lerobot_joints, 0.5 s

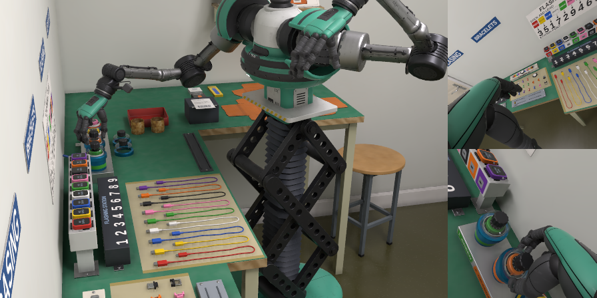R joints 25 37 -19 95 41 -67 2, 548 -264 903, -1 -1 -100, 96 28 -1, 51, tips 15 14 124, 24 80 125, 6 80 125, -9 40 61, -20 39 55. L joints 97 123 -49 119 111 -92 3, 235 476 1279, 0 0 -100, -100 0 0, 96, tips 15 12 123, 21 -106 124, 4 -106 125, -13 -107 122, -28 -104 102. Torso joints 329. Base. Camera 1032 1515 1634, -44 -81 -39, -88 48 0
{"right_j1.pos": 25.1, "right_j2.pos": 37.0, "right_j3.pos": -18.7, "right_j4.pos": 94.6, "right_j5.pos": 40.6, "right_j6.pos": -67.5, "right_j7.pos": 2.0, "right_grip.pos": 53, "right_thumb_x.pos": 15.1, "right_thumb_y.pos": 13.9, "right_thumb_z.pos": 124.3, "right_index_x.pos": 24.0, "right_index_y.pos": 79.7, "right_index_z.pos": 125.2, "right_middle_x.pos": 5.8, "right_middle_y.pos": 80.2, "right_middle_z.pos": 124.9, "right_ring_x.pos": -9.4, "right_ring_y.pos": 40.2, "right_ring_z.pos": 61.0, "right_little_x.pos": -20.4, "right_little_y.pos": 39.0, "right_little_z.pos": 55.0, "left_j1.pos": 96.6, "left_j2.pos": 123.3, "left_j3.pos": -49.4, "left_j4.pos": 119.2, "left_j5.pos": 111.1, "left_j6.pos": -91.6, "left_j7.pos": 2.6, "left_grip.pos": 100, "left_thumb_x.pos": 15.1, "left_thumb_y.pos": 12.0, "left_thumb_z.pos": 123.1, "left_index_x.pos": 21.1, "left_index_y.pos": -105.7, "left_index_z.pos": 124.2, "left_middle_x.pos": 4.0, "left_middle_y.pos": -106.2, "left_middle_z.pos": 125.3, "left_ring_x.pos": -12.5, "left_ring_y.pos": -106.9, "left_ring_z.pos": 121.6, "left_little_x.pos": -28.1, "left_little_y.pos": -104.4, "left_little_z.pos": 102.2, "t1.pos": 329.0, "forward.pos": 0.0, "left.pos": 0.0, "turn_left.pos": 0.0}

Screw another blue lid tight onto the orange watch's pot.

{"right_j1.pos": 28.7, "right_j2.pos": 19.3, "right_j3.pos": -21.7, "right_j4.pos": 92.5, "right_j5.pos": -6.9, "right_j6.pos": -94.4, "right_j7.pos": 61.9, "right_grip.pos": 38, "right_thumb_x.pos": 17.2, "right_thumb_y.pos": 43.0, "right_thumb_z.pos": 117.5, "right_index_x.pos": 22.9, "right_index_y.pos": 65.3, "right_index_z.pos": 123.1, "right_middle_x.pos": 5.6, "right_middle_y.pos": 65.0, "right_middle_z.pos": 121.1, "right_ring_x.pos": -10.4, "right_ring_y.pos": 40.2, "right_ring_z.pos": 57.3, "right_little_x.pos": -20.4, "right_little_y.pos": 39.0, "right_little_z.pos": 53.0, "left_j1.pos": 96.5, "left_j2.pos": 123.2, "left_j3.pos": -49.3, "left_j4.pos": 119.2, "left_j5.pos": 111.0, "left_j6.pos": -91.6, "left_j7.pos": 2.7, "left_grip.pos": 100, "left_thumb_x.pos": 15.1, "left_thumb_y.pos": 12.0, "left_thumb_z.pos": 123.1, "left_index_x.pos": 21.1, "left_index_y.pos": -105.7, "left_index_z.pos": 124.2, "left_middle_x.pos": 4.0, "left_middle_y.pos": -106.2, "left_middle_z.pos": 125.3, "left_ring_x.pos": -12.5, "left_ring_y.pos": -106.9, "left_ring_z.pos": 121.6, "left_little_x.pos": -28.1, "left_little_y.pos": -104.4, "left_little_z.pos": 102.2, "t1.pos": 328.9, "forward.pos": 0.0, "left.pos": 0.0, "turn_left.pos": 0.0}
